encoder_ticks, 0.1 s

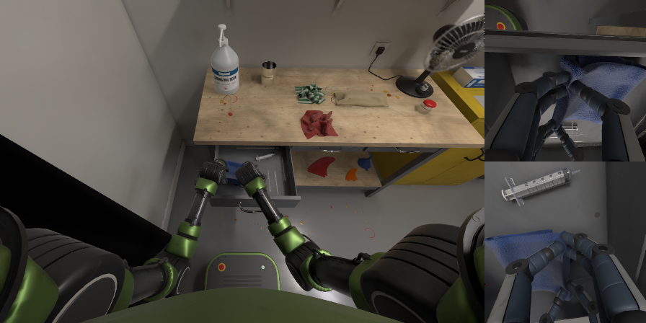R joints -30 3 95 -24 -66 -134, 496 -15 806, 0 8 -100, -98 19 2, 0, tips 0 -10 144, 12 3 147, -12 5 147. L joints -17 -2 99 -7 -54 -164, 516 94 805, 5 -8 -100, 100 -6 5, 0, tips 0 15 143, 12 -3 146, -12 -1 147. Torso joints 654. Base. Head 0 58. Camera 102 0 1645, 53 0 -85, 0 -100 0
1704,2079,3127,1777,1297,528,0,0,-10,144,12,3,147,-12,5,147,1860,2025,3176,1971,1429,186,0,0,15,143,12,-3,146,-12,-1,147,654,0,0,2048,2049,2708

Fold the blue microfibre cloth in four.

1711,2084,3147,1784,1277,512,0,0,20,125,12,-24,131,-12,-21,131,1860,2034,3194,1971,1403,183,0,0,-13,128,12,21,131,-12,24,130,654,0,0,2048,2048,2708
